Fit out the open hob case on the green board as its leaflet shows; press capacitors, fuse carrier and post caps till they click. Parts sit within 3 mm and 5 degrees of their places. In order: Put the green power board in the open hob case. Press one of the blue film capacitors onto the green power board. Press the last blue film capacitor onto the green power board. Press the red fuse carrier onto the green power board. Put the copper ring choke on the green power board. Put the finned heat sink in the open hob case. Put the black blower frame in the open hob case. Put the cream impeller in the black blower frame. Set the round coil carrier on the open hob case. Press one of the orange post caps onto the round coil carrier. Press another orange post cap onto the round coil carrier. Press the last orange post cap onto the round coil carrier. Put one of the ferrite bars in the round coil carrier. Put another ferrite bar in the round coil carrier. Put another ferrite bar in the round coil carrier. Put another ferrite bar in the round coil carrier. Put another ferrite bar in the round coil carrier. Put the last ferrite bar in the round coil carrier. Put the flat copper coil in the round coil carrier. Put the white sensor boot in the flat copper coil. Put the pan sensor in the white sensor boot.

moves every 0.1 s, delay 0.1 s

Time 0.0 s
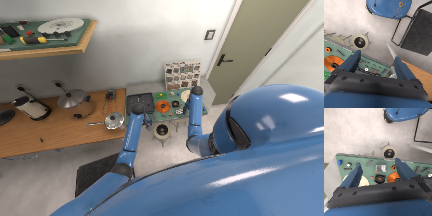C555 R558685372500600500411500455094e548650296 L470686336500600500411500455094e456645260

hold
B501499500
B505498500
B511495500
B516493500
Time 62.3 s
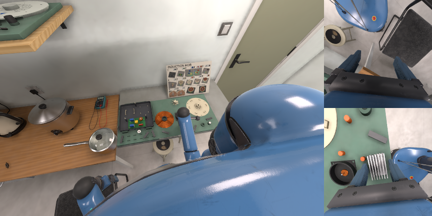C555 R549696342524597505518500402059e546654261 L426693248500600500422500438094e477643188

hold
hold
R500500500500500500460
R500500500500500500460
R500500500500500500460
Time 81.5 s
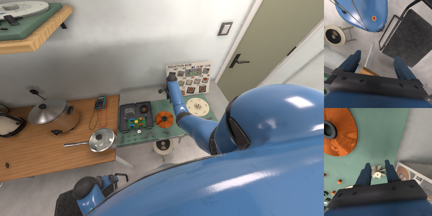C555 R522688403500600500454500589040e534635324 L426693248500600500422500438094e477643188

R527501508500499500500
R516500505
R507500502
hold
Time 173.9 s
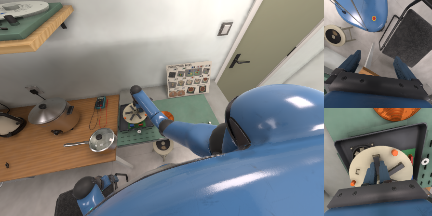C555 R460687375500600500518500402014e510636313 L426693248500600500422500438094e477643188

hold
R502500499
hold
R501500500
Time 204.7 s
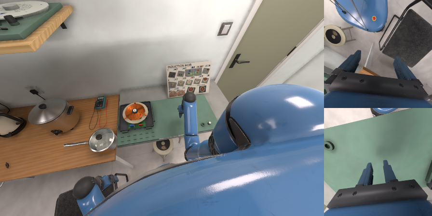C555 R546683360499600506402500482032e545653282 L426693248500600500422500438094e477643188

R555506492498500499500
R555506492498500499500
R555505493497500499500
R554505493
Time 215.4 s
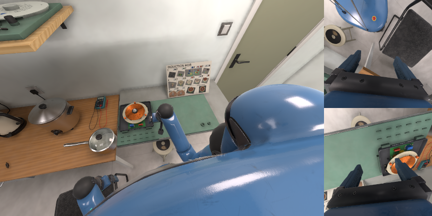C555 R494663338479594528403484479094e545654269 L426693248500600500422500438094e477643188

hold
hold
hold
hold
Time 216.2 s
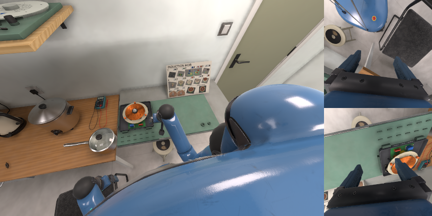C555 R495663337479594528403484479094e546654269 L426693248500600500422500438094e477643188

hold
hold
hold
hold
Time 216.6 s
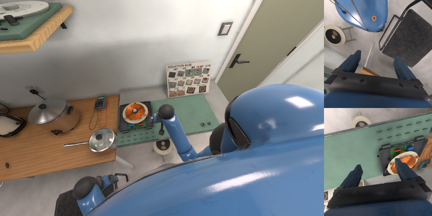C555 R495663337479594528403484479094e546654269 L426693248500600500422500438094e477643188

done
